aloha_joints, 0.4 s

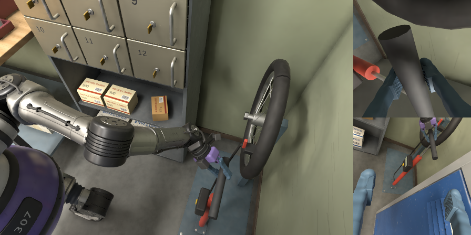R joints 25 17 -13 135 63 -93 149, 398 -73 894, 31 79 -53, 94 -19 28, 100. L joints 98 -12 138 84 140 55 -23, 656 357 700, 75 -19 -63, 64 0 77, 22. Torso joints 79. Camera 590 16 1492, -18 54 -82, 95 32 0
[1.715, -0.211, 2.415, 1.472, 2.435, 0.955, -0.394, 0.22, 0.431, 0.289, -0.234, 2.351, 1.103, -1.629, 2.600, 1.00, 0.079]

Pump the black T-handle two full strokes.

[1.651, -0.195, 2.425, 1.405, 2.434, 0.903, -0.382, 0.00, 0.440, 0.285, -0.242, 2.336, 1.100, -1.631, 2.600, 1.00, 0.077]
